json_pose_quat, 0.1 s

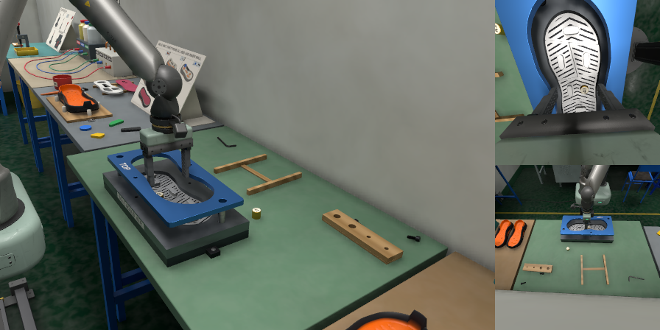R 428 -19 100, 0 0 -100, -100 2 0, 78. Base. Camera 47 -823 538, 55 72 -42, 80 -59 4
{"arm": {"position": [0.428, -0.019, 0.100], "rotation": [0.000, -0.700, 0.714, 0.000], "gripper": 0.078}, "base": [0.000, 0.000, 0.000]}

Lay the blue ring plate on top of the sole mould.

{"arm": {"position": [0.428, -0.018, 0.102], "rotation": [0.002, -0.700, 0.714, 0.000], "gripper": 0.082}}
